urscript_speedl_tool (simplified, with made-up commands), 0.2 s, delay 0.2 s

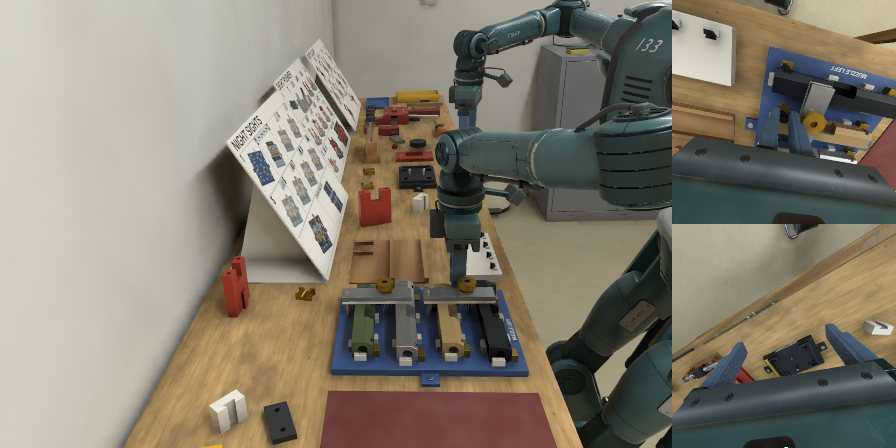R 296 387 1364, 0 100 0, -35 0 -93, 110. L 165 459 796, -1 100 -1, -8 -1 -100, 14. Base. Camera 510, -2 41 91, 100 6 0

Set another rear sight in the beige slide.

right: speedl(in_tool([0.000, 0.000, 0.000, 0.00, 0.00, 0.00]), a=5)
right: rq_move(0)
left: speedl(in_tool([0.000, 0.000, 0.000, 0.00, 0.00, 0.00]), a=5)
left: rq_move(255)
set_base([0.000, 0.000, 0.00])
